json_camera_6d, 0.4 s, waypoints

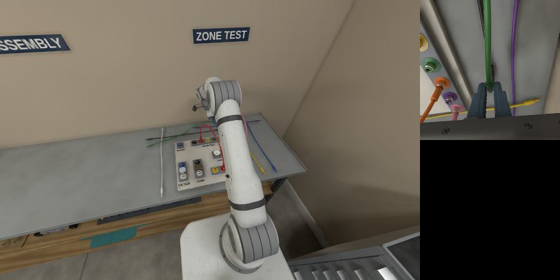R 32 -121 939, 30 63 72, -14 -71 69, 10. Base. Head -13 46. Camera 675, 0 -70 -72
{"arm": {"position": [0.032, -0.121, 0.939], "rotation": [-0.944, 0.305, 0.130, -0.136, -0.715, 0.686], "gripper": 0.010}, "base": [0.000, 0.000, 0.000], "head": [-0.225, 0.802]}

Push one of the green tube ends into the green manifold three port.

{"arm": {"position": [-0.010, -0.143, 0.924], "rotation": [-0.896, 0.292, -0.334, -0.442, -0.651, 0.617], "gripper": 0.000}, "base": [0.000, 0.000, 0.000], "head": [-0.225, 0.802]}
